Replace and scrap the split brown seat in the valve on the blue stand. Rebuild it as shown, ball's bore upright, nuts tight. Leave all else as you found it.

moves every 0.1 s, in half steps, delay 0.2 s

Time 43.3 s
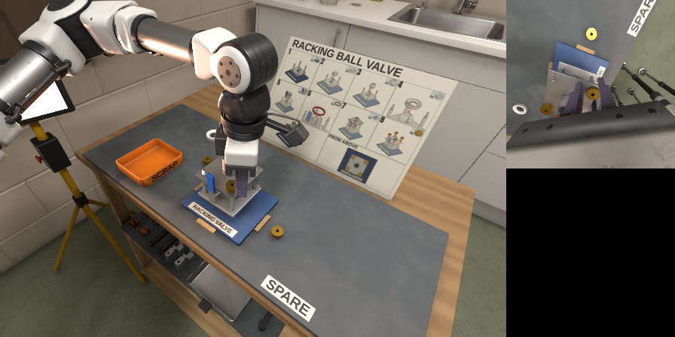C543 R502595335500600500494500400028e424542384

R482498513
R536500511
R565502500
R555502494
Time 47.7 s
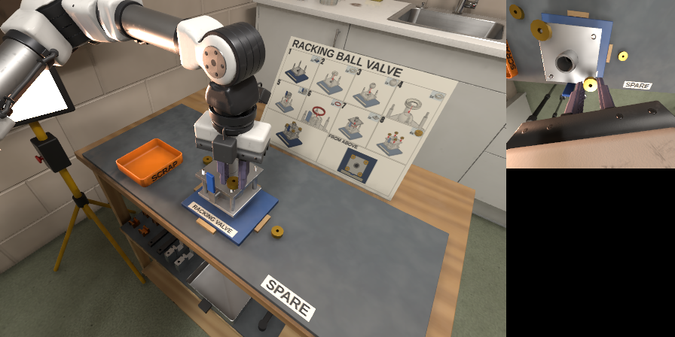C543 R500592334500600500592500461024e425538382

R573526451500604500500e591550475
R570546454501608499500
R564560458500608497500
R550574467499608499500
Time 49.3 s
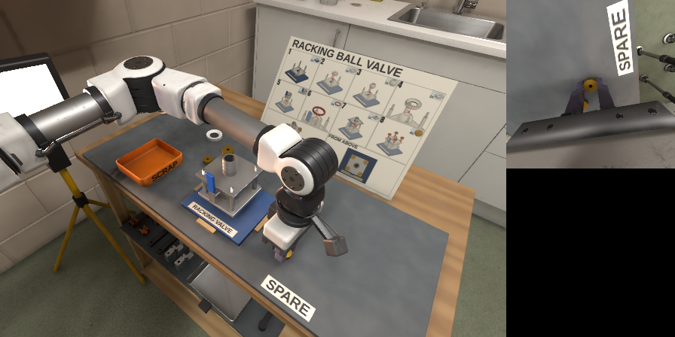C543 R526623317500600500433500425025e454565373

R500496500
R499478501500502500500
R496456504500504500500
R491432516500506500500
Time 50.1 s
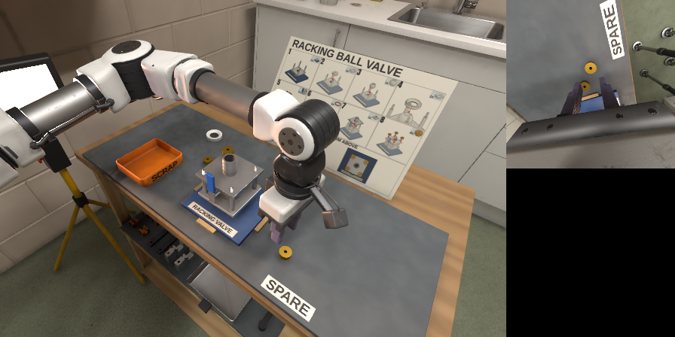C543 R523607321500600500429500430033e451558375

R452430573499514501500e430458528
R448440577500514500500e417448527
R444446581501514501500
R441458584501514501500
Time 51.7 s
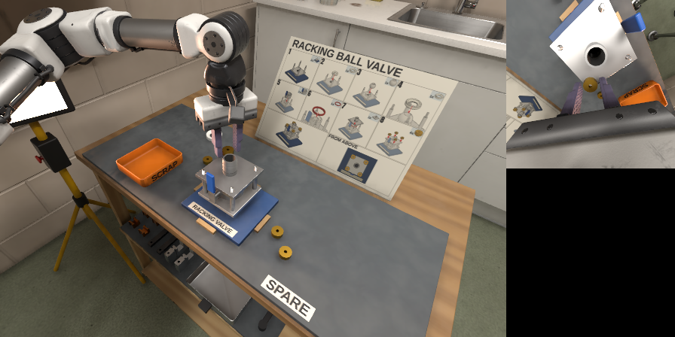C543 R495596362501600500412500452033e409551390

hold
hold
hold
hold
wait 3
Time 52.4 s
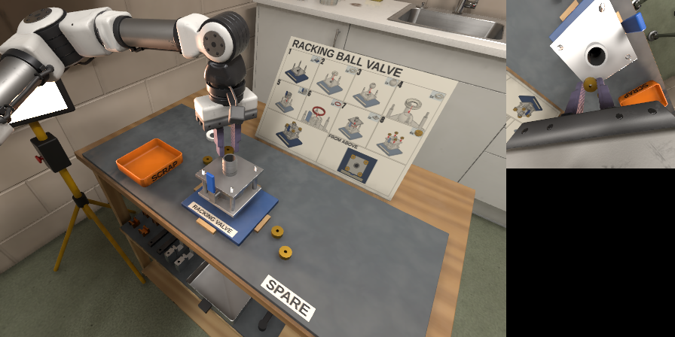C543 R495596362501600500412500452023e409551390

R500500500499474501500
R501500499500426503500
R501500499501390501500
R500500500501380501500
R500500500500378500500
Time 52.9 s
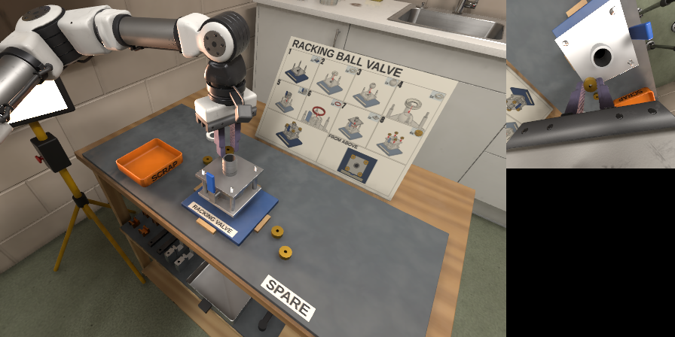C543 R495596362500600500434500425023e409547389

R500500500500376500500
R500500500500404500500e498488496
R500500500500452500500
R501500501500486500500
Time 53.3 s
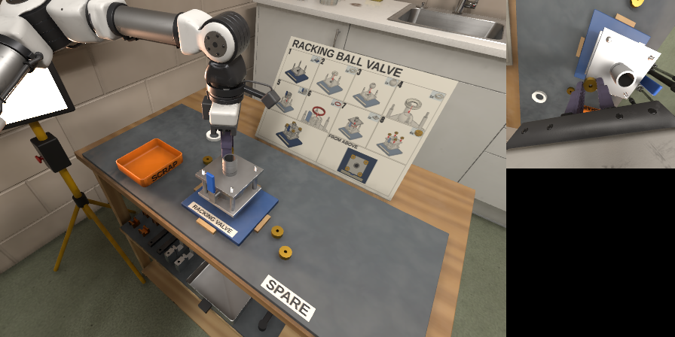C543 R495596362500600500515500401023e407541387

hold
hold
R501500501500500500515
R500500500500500500504
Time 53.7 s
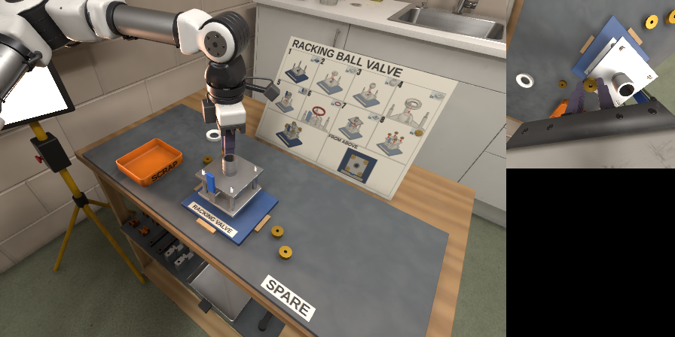C543 R495596362500600500527500404023e408541387

R493500496
R477498487
R467498486
R477498504
R511502518
R552502524
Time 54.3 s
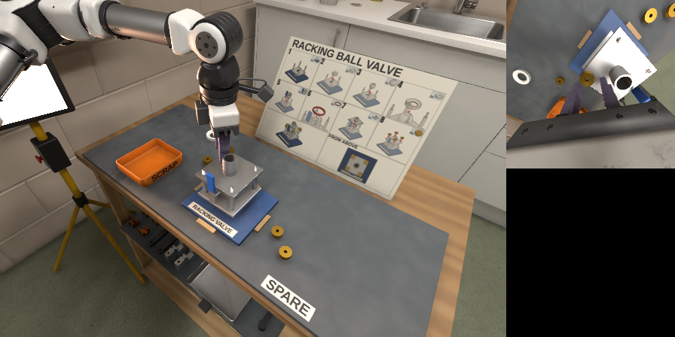C543 R491596360500600500527500404027e404540387

R561500516
R540500504
R495500485
R451498476
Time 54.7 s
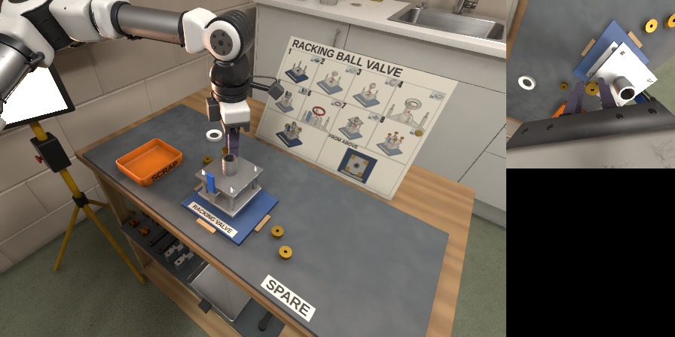C543 R499596364500600499527500404027e412541387

R439498484
R460498496
R505500515
R550502525
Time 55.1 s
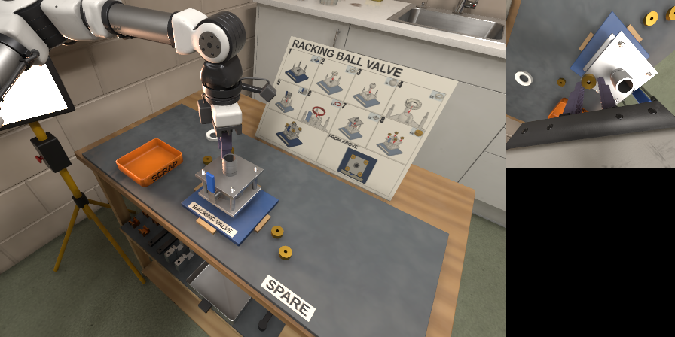C543 R490596361500600500527500404027e403540387

R561502516
R540502504
R495500485
R451498476
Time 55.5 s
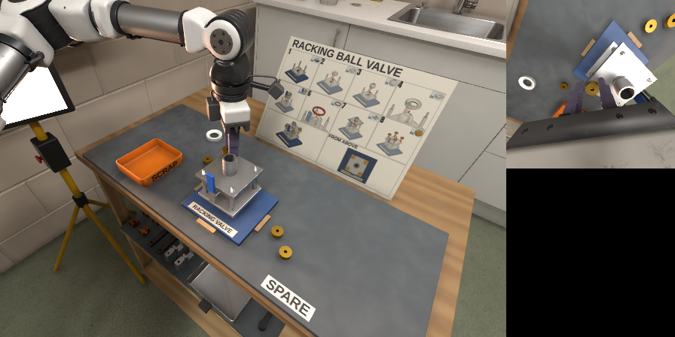C543 R499596364500600499527500404027e412541387

R439498484
R460498496
R505500515
R550502525
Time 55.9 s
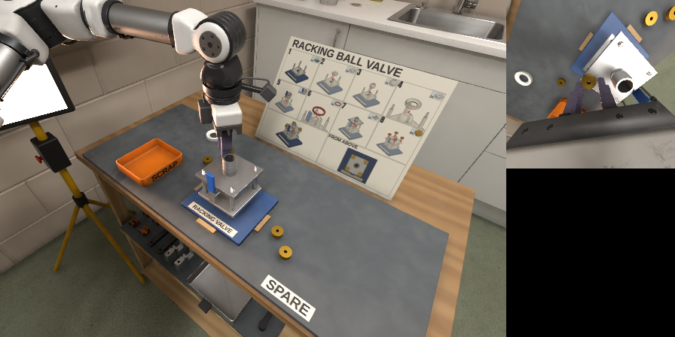C543 R490596361500600500527500404027e403540387

R561502516
R540502504
R495500485
R451496476
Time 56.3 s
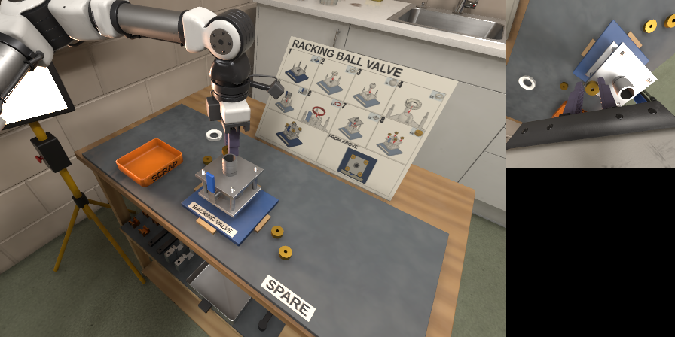C543 R498596363500600500527500404027e410541387

R439498484
R459498497
R505500515
R550502525
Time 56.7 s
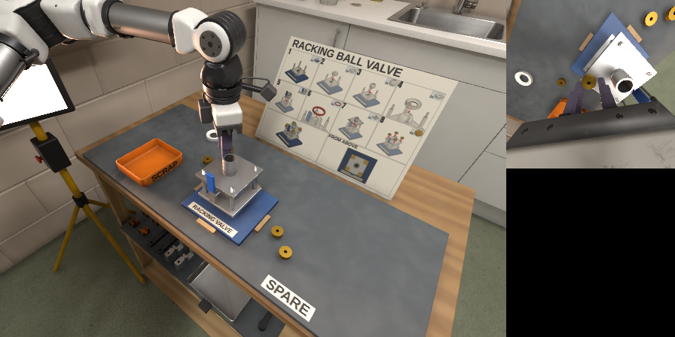C543 R492596361500600500527500404027e405540387

R561502516
R538502503
R495500485
R451498476e459500506
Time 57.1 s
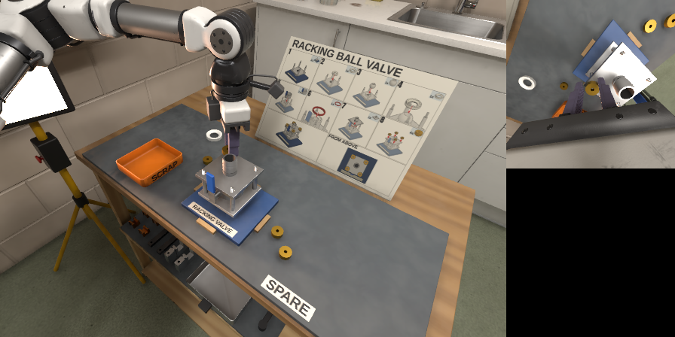C543 R499596364500600499527500404027e412541386

R441498478
R464498483
hold
hold
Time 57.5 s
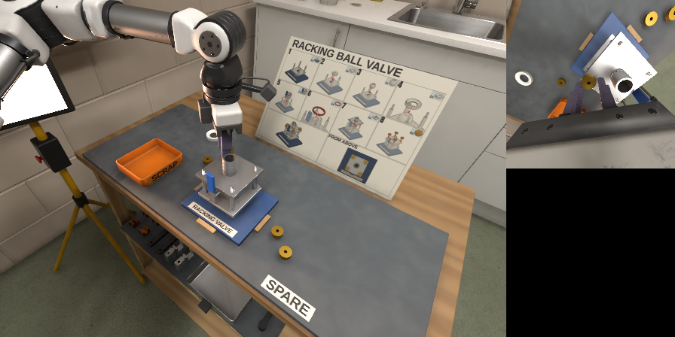C543 R492596361500600501527500404028e405540387

hold
R497500509
R501500517
R531500526
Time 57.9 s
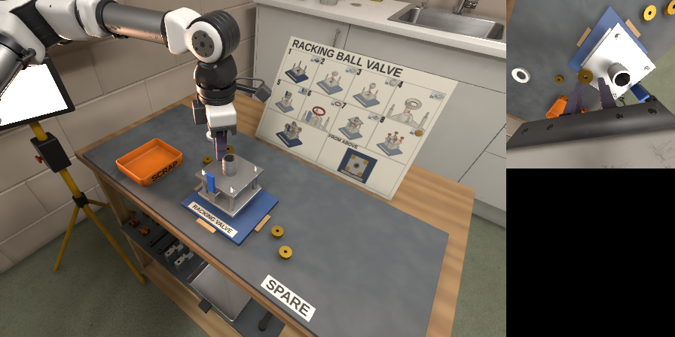C543 R491595360500600500527500404027e404540387

R562502522
R554502512
R520502494
R471498478
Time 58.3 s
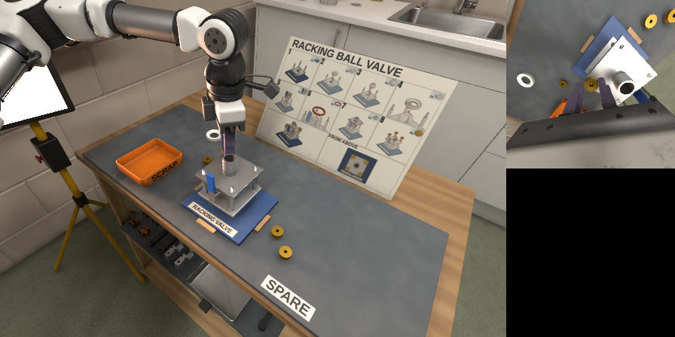C543 R496595363500600499526499403028e409541387

R438496478
R447498489
R480498506
R529500522
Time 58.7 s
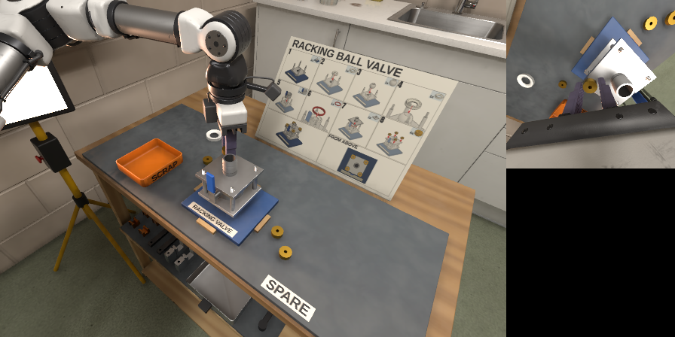C543 R493596361500600500527500404027e406540387

R559502522
R553502511
R520502494
R472498480
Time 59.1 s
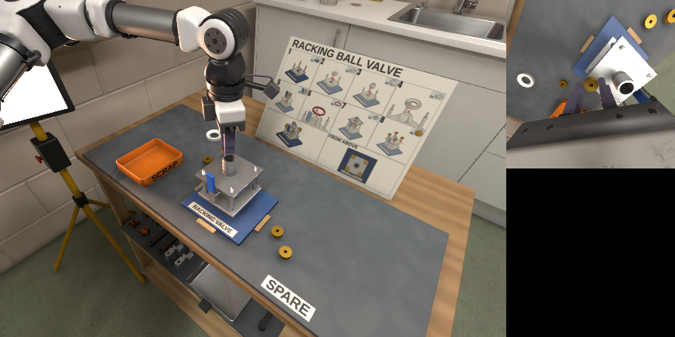C543 R496595363500600499526500403028e409541387

R441496478
R447498489
R479498508
R529500522
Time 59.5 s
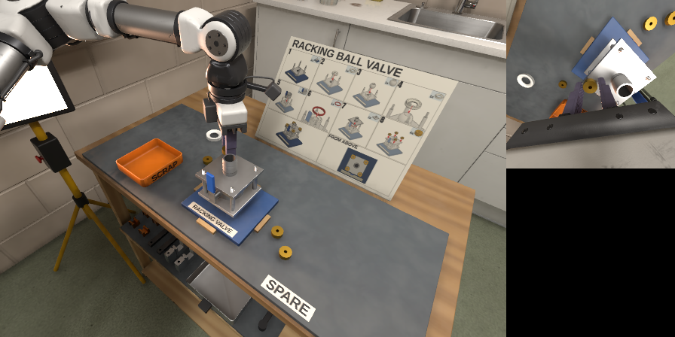C543 R493595361500600500527500404027e406540387

R560502520
R553502511
R520502494
R471498478
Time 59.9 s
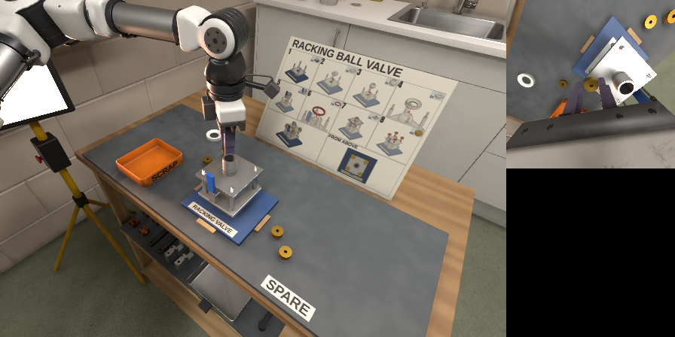C543 R498595363500600500526500404027e411541387

R438496478
R447498489
R480498506
R529502522
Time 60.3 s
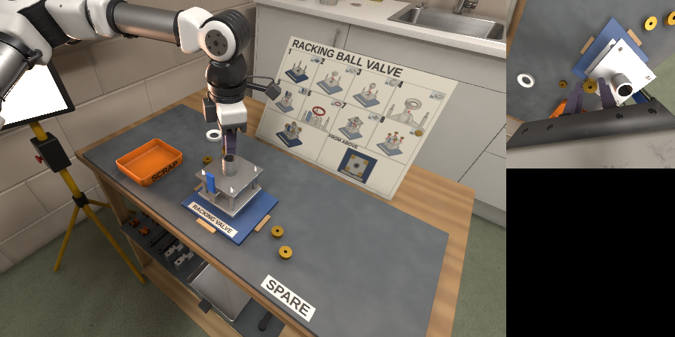C543 R491595361500600500527500404027e404540387

R560502523
R553502511
R520502494
R472498480
